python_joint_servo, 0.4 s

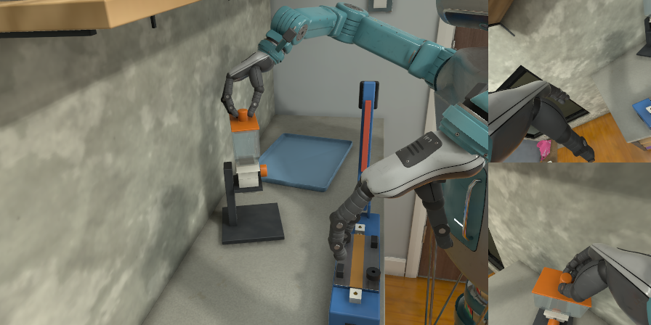R joints 128 44 -99 102 85 -57 79, 589 -113 308, 5 48 -87, 100 -9 1, 16, tips 16 32 124, 22 63 125, 4 62 124. L joints 81 84 -27 126 90 -98 39, 407 375 316, 0 0 -100, -100 0 0, 96, tips 15 12 123, 21 -106 124, 4 -106 125. Torso joints 233. Base. Camera 543 755 619, 5 -89 -45, -100 -2 -7
right.servo_j([2.226, 0.766, -1.722, 1.778, 1.482, -0.988, 1.383])
right.gripper.move(0.016)
right.move_thumb(0.016, 0.032, 0.124)
right.move_index(0.022, 0.063, 0.125)
right.move_middle(0.004, 0.062, 0.124)
left.servo_j([1.413, 1.467, -0.463, 2.192, 1.566, -1.712, 0.672])
left.gripper.move(0.096)
left.move_thumb(0.015, 0.012, 0.123)
left.move_index(0.021, -0.106, 0.124)
left.move_middle(0.004, -0.106, 0.125)
torso.move(0.233)
base.move(0.000, 0.000, 0.000)

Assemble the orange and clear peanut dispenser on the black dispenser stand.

right.servo_j([2.226, 0.765, -1.730, 1.791, 1.455, -0.992, 1.426])
right.gripper.move(0.001)
right.move_thumb(0.017, 0.044, 0.120)
right.move_index(0.021, 0.054, 0.122)
right.move_middle(0.005, 0.058, 0.123)
left.servo_j([1.412, 1.468, -0.464, 2.192, 1.566, -1.711, 0.672])
